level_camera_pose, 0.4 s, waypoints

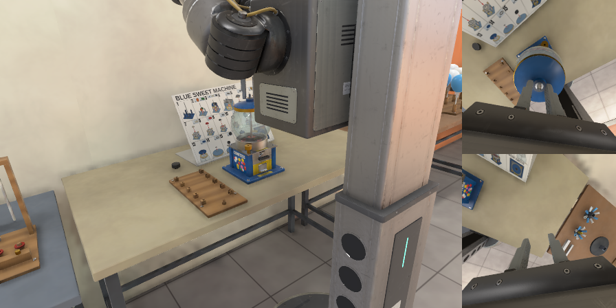R 365 115 1280, -3 98 20, 24 -19 95, 37. L 49 213 1051, -1 100 0, 98 1 -21, 24. Base. Camera 497, -2 37 93, 100 7 0
R591529570497598520524481595037 L512553513499600500598501479024 B500500500

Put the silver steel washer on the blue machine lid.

L512544513500600500599500487052
